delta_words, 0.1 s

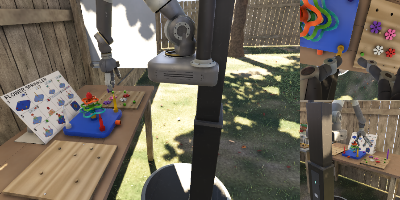R -253 384 1022, 0 100 5, 2 -5 100, 37, tips 0 -31 175, 30 123 159, 0 29 178, -30 123 159. Base. Camera 559, -2 43 90, 100 5 0

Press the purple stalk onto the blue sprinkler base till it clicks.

R left 19 up 12 away 57 cw 2 open 1t500500501i500502498m500501500r500502498 B500500500
